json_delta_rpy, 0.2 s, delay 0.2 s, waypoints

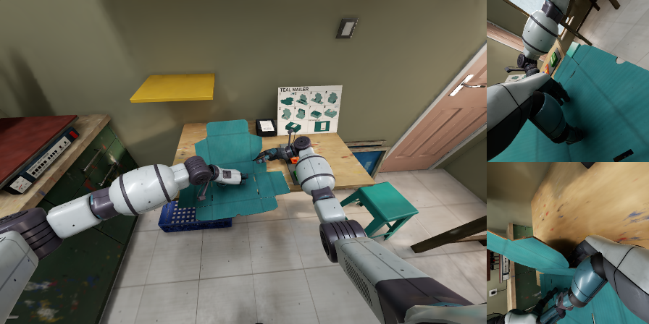R 742 -111 874, -46 89 -3, 64 31 -70, 80, tips 21 8 153, 29 108 154, 6 108 155. L 649 17 830, 45 0 -90, -6 100 -3, 73, tips 30 -12 154, 30 -106 155, 6 -106 154. Base. Head -4 47. Camera 169 -6 1489, 68 -5 -73, -7 -100 0

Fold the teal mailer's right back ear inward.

{"right": {"position": {"x": -1.0, "y": 0.7, "z": -1.6}, "rotation": {"roll": -0.2, "pitch": -0.2, "yaw": -0.1}, "grip": 0.66, "thumb": {"thumb_x": 0.4, "thumb_y": 0.2, "thumb_z": 0.0}, "index": {"index_x": 0.7, "index_y": -0.2, "index_z": 0.1}, "middle": {"middle_x": 0.1, "middle_y": 0.3, "middle_z": 0.0}}, "left": {"position": {"x": -2.5, "y": 14.4, "z": 0.5}, "rotation": {"roll": 0.1, "pitch": 9.8, "yaw": -1.5}, "grip": 0.63, "thumb": {"thumb_x": -7.9, "thumb_y": 1.7, "thumb_z": -1.0}, "index": {"index_x": -0.8, "index_y": 0.7, "index_z": 0.0}, "middle": {"middle_x": -0.1, "middle_y": 0.0, "middle_z": -0.1}}, "base": {"forward": -0.1, "left": -0.2, "turn_left": 0.0}}
